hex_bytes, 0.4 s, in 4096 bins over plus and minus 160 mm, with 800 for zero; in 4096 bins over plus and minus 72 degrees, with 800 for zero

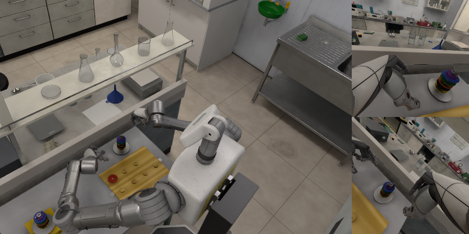R -50 1324 1104, 0 100 0, -85 0 52, 24, tips 14 23 134, 17 78 135, 7 47 80, -11 43 71. L -245 1440 965, 46 74 49, 76 -5 -65, 57, tips 11 -1 133, 16 -101 135, 7 -47 80, -11 -44 71. Camera 1523, 10 74 67, 99 -13 0

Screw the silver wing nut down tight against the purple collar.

done
